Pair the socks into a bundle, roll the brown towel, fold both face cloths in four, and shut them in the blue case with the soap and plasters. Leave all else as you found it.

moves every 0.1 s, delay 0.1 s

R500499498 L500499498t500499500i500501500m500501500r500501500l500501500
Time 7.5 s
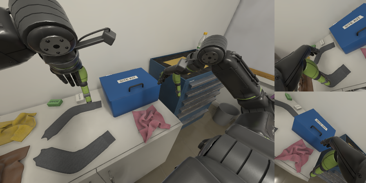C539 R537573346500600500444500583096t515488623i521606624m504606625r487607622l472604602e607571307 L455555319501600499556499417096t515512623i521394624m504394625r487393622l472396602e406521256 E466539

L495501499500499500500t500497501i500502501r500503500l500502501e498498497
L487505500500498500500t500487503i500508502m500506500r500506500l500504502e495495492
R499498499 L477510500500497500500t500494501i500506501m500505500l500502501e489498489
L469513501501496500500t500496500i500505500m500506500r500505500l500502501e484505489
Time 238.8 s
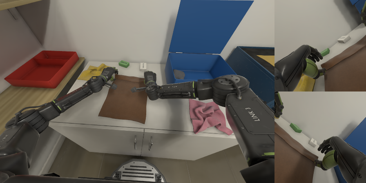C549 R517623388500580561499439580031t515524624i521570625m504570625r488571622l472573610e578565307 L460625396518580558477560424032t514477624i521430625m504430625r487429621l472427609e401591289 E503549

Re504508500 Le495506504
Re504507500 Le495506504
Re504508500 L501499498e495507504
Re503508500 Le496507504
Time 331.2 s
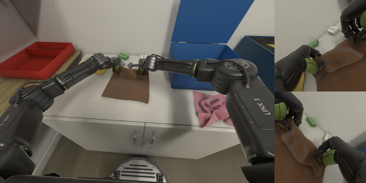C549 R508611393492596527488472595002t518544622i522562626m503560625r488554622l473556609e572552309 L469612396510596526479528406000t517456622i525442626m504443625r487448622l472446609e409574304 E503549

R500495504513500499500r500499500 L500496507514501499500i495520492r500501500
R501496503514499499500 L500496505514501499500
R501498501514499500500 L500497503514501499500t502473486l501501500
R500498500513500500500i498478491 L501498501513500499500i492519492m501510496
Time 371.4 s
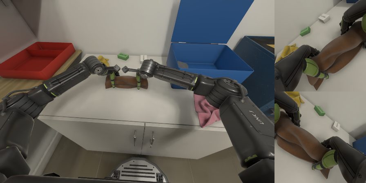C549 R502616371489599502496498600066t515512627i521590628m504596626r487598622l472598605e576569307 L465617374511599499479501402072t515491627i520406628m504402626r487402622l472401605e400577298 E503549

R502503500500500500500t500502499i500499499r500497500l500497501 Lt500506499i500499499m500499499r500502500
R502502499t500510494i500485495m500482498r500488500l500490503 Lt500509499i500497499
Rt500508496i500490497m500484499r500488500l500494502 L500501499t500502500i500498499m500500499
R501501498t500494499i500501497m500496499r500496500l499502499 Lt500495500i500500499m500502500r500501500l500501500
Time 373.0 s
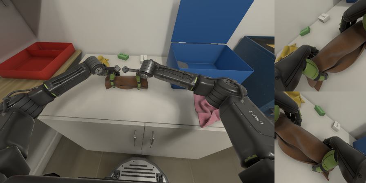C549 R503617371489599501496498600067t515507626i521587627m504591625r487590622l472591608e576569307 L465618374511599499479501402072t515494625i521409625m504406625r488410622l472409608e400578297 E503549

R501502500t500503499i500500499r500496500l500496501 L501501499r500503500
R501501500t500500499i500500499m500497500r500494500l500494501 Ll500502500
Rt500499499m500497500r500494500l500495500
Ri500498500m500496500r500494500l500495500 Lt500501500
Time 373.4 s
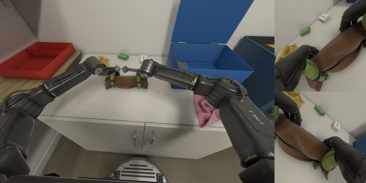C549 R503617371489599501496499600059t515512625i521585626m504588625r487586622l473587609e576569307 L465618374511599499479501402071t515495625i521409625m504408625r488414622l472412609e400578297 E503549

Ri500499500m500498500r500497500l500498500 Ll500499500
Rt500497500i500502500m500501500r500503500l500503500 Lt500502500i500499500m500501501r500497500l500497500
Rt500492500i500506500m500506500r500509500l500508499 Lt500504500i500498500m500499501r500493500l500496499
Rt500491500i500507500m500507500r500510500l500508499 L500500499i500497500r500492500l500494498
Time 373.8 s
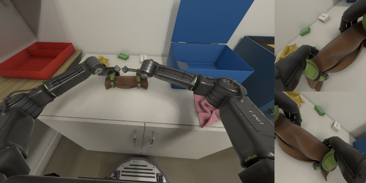C549 R503617371489599501496498600058t515511625i521584626m504585625r487582622l473584609e576569307 L465618374511599499479501402072t515496625i521409625m504408625r488414622l472411609e400578297 E503549

Rt500491500l500504499 Lm500498500
Rt500493500l500502499
Rt500498500r500497500l500498501 L501501499t500499500i500501500m500501500r500506500l500504501
R501501499t500507500i500497500m500498500r500494500l500496501 Lt501489500i500507500m500504500
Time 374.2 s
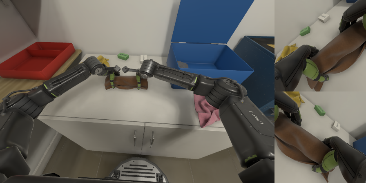C549 R503617371489599501496498600074t515503625i521591626m504592625r487591622l473592608e576569307 L465618374511599499479501402077t515499625i521407625m504408625r487406622l472406607e400578297 E503549

Rt500518499i500493500m500495499l500496501 Lt501479500i500512501m500506500
Rt501528498i500488500m500493499 Lt501476499i500513500m500508500r500503500l499500500
Rt502532495i500485499m500491499r500498500l500498500 Lt501479498i500511500m500509500r500505500l499501499
Rt501521496i500487499m500490500r500493500l500493500 Lt501488498i500509499m500510500r500510500l499506499
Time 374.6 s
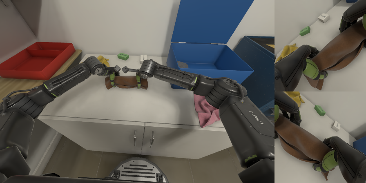C549 R503617371489599501496498600055t515516624i521584626m504587625r487586622l473588609e576570307 L465618374511599498479501402054t515484625i521417626m504413625r488412622l473414610e400578298 E503549

Rt500508498i500493499l499495500 Lt500496499l499504499
Rt499492502i500502500m500498501r500498500l500498500 L500500498t499506500i500499499m500503500r500502500l500501499
Rt499479504i500509501m500504501r500503500l500503500 Lt499515501i500493500m500496500r500495500l500494499
Rt499477503i500511501m500505501r500505500l500505500 Lt499516500i500491500m500494500r500493500l500493500
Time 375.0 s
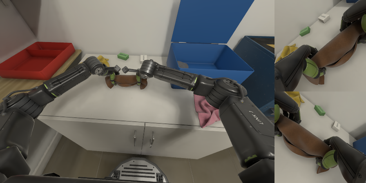C549 R503617371489599502496498600029t516533622i521574625m504579624r487580622l472582609e576570307 L465618374511599499479501402039t516476624i521424625m504420625r488421622l472419610e400578297 E503549

Rt499483501m500506501l500503500 Lt499512500i500493500m500494500
Rt499486500m500503500l500502500 Lt500509500m500494501l500498500
Rt499489500m500501500 Lt500503500i500499500
Rt500492500 Ll500499499
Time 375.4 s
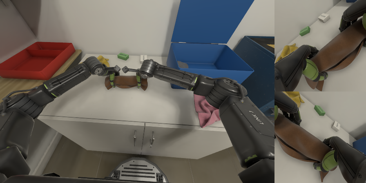C549 R503617371489599502496498600057t515512624i521584626m504584625r487585622l472587609e576570307 L465618374511599499479501402062t515492624i521414625m504416624r488414622l472412610e400578297 E503549

Rt500503500r500495500l500494500 Lt500495500i500502500m500500501r500506500l500506500
Rt501512500i500497500m500498500 Lt500489500i500505500m500502500
Rt501521498i500492499m500496499 L501501500t501484499i500508500m500504500l500505500
Rt502527496i500488499m500493499 Li500507500m500505500r500503500l500503500
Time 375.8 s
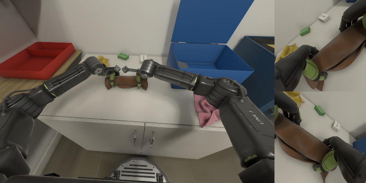C549 R503617371489599501496498600060t515510624i521584626m504585625r487581622l473582609e576569307 L465618374511599499479501402058t515489624i521416625m504416625r488419622l472417610e400578297 E503549

Rt502525495i500488499m500492499r500497500l500497500 Lt500489499i500507500m500507500r500505500l500504500
Rt501512498m500492500r500493500l500494500 Lt500496500m500507500r500506500l500505500
Rt499500500m500493500r500492500l500492500 Lt500499500r500506500l500505500
Rt499495502i500498500m500495501r500492499l500493500 Lm500505501r500505500l500505500
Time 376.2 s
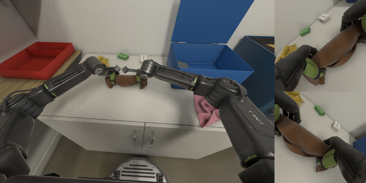C549 R503617371489599502496498600022t517537621i521571625m504577624r487577622l473578609e576570307 L465618374511599499479501402038t516476623i521424625m504421625r488424622l472422610e400578297 E503549

Rt499495502i500499500r500494499l500494500 Lt499502501
R501501499t499495502i500501500 Lr500503499
Rm500498500r500498500 L500501498l500502500
Rr500498500l500498500 Lr500503500
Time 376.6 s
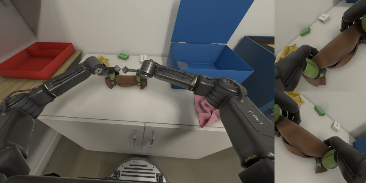C549 R503617371489599502496497600027t516530623i521571625m504573625r487568621l473570609e576570307 L465618374511599499479502402040t515479625i521425625m504424625r488429622l472427610e400578297 E503549

Rt500498500r500499500l500499500 Lr500501500
Rt500494501i500502501m500501501r500504500l500504500 Lt500502500i500499500m500501500r500498500l500497500
Rt499489501i500505501m500504501r500509500l500509500 Lt500504500i500498500m500499500r500493500l500493500
Rt499488501i500505500m500505501r500510500l500510500 Lt500505500i500497500m500498500r500492500l500492500
Rt500488501
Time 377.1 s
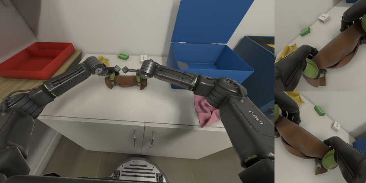C549 R503617371489599502496497600032t515526624i521574626m504573625r487572621l473574609e576570307 L465618374511599499479501402042t515481625i521424625m504424625r487427622l472425610e400578297 E503549

R501501499t500489500m500505500 Lm499498500
Rt500490500
R500501499 Lm499498501
Rt500502500i500499500m500500501r500494500l500494500 Lt500496500i500501500m500499501r500506500l500505500
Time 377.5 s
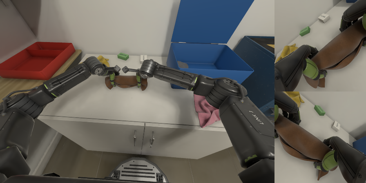C549 R503617371489599502496498600046t515516624i521577625m504578625r487578621l473580609e576570307 L465618374511599499479501402047t515484625i521422625m504423625r487421622l472420610e400578297 E503549

Rt501512499i500495500m500497500 Lt500490499i500504500m500501501
Rt501521497i500491499m500494499l500496500 Lt501483497i500508499m500503500
Rt502524495i500488498m500492499 Lt501483497i500509499m500505500r500502500l500502500
Rt501520495i500489498m500491499r500497500l500497500 Lt501484496i500510498m500507499r500503500l500503500
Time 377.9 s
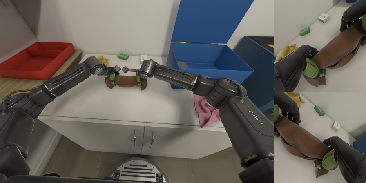C549 R503617371489599502497498600034t516526623i521573625m504577625r487573621l473575609e576570307 L465618374511599499479501402037t515476624i521425625m504423625r487427622l472425610e400578297 E503549

Rt500509498r500495500l500495500 Lt500491498i500507499r500504500l500504500
Rt499499501i500497500m500496500r500494500l500494500 Lt500497500i500504500r500505500l500505500
Rt499496502i500498500m500498501r500495500l500495500 Lt499501500i500502500m500503500
R501500499t499495502i500499500r500496500l500496500 Lt499502500i500501500r500504500l501503500
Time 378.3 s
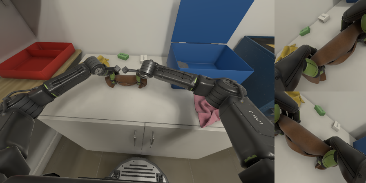C549 R503617371489599502496498600013t516539621i521566624m504569624r487568621l473570609e576570307 L465618374511599499479501402024t516468622i521431625m504427624r487430622l472429610e400578297 E503549

Rt499495502i500500501 Lt499502500
R501501499t500496502r500498500l500498500 L500501499t499501501i500500501
Rt500497501l500498500 Lt499501501m500501501
Rl500499500 Lt500497500i500501500m500502500
Rt500495501i500501500m500500501r500503500l500503500 Lt500497499r500502499l500501500
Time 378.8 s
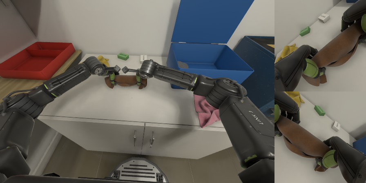C549 R503617371489599502496498600020t515532624i521566625m504568624r487563621l473565609e576570307 L465618374511599499479501402030t516474624i521430626m504429625r487433622l473432610e400578297 E503549

Rt500492501i500503500m500502501r500506500l500506500 Lm500502500
Rt500491501i500504500r500507500l500507500 Lt499499500
Rt499492501m500503501 Lt499500501m500501501
Rt499492501 Lr500501500
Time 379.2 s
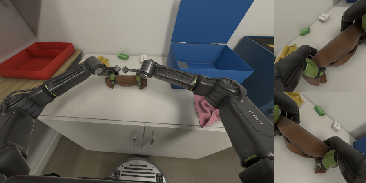C549 R503617371489599502496498600026t516528624i521570625m504568625r487570621l473571609e576570307 L465618374511599499479501402029t516474624i521430625m504429625r487434621l473432610e400578297 E503549

Rt499492501m500503501
R501501499m500503501 Lr500502500l500501499
Rt499493501m499503501
Rm499503501 Ll500501500
Rt500494500 L500501498m500501500
hold
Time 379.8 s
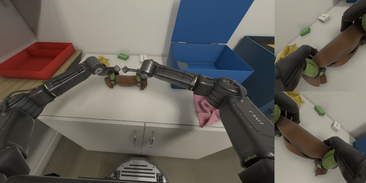C549 R503617371489599502496498600032t515523624i521571625m504570625r487571621l473573609e576570307 L465618374511599499479501402029t515474625i521430625m504429625r487435622l473433609e400578297 E503549

hold
Rt500498500i500499500r500498500l500498500
Rt500506500i500497500m501499500r500494500l500494500
R501499499500499500500t501514498i499493499m501497499 L500499499
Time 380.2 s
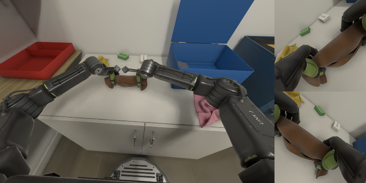C549 R503617371489599502496498600036t515520624i521571625m504571625r487571621l473572609e576570307 L465618374511599499479501402029t515474625i521430625m504429625r487435622l473434609e400578297 E503549

R500495499499498501500t502522495i499490497m501494498 L500496499499501500500t500500499m500502500r500499500l500498500
R500488500498497501500t502524492i499488496m500492498r500497500l500498500 L501489499t500496499m500501500r500501500l500499500
R502479500498497501500t501514496i500492498r500497500l500497500 L502479499498500500500t500492499i500503500r500501500
R505472500497498500500t500504499i500496499m500498500r500497500 L504471499497500500500t500487497i500505499m500502499
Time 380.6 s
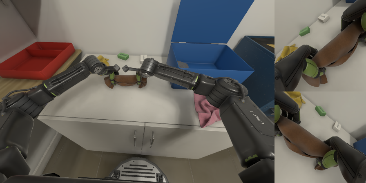C549 R502615371488599500494500600011t516537621i520562623m504565624r487565621l473567609e577568307 L465617374511599498479500402029t516475624i521431625m504430625r487434622l473433609e400577297 E503549

R508466501496499500500t500498502i500498501m500500501r500497500l500497500 L509465500496500500500t500488497i500506499
R514465501495499500500t499493502i500500501m500501501r500497500l499497500 L514465500495500500500t500493498i500504499l500501500
R522468501495500501500t499495502m500500501 L522468499495500500500t500497500i500502500m500501500
R529474500495500501500t499498501i500498500m500499501r500497500l500497500 L528474499495500501500t499499500i500501500
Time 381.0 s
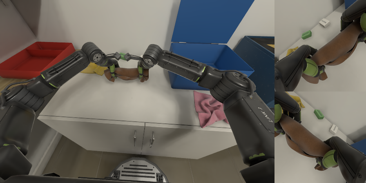C549 R506602371488599494491505599014t516534623i521563625m504564624r487561622l473563609e578562307 L469603374512599492479494402020t516467623i521433625m504431625r487435622l473433609e404571302 E503549

R534480499495500500500r500498500 L533479499495500501500t499500500i499500500r500502500l500501500
R534485499496500500500e520489493 L534484499496500501500i500501500
R531489499497500500500m500499500r500499500l500499500e518493493 L531489499497500500500t499500500
R526493499497500500500t499500500r500499500e514496494 L526493499498500500500i500501500
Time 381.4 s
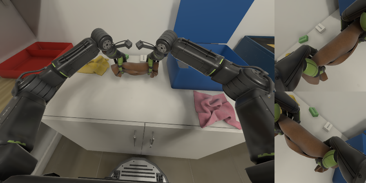C549 R519593371487598487491512599016t515531624i521562625m504563625r487558622l473560609e586557305 L481594373511598485479487403023t516470624i521432625m504431625r487436622l473434609e415566309 E503549

R519496499l500499500e509499496 L519496498
R512497499r500499500 L512497499t500499500i499500500
R505499499
Lt500499500
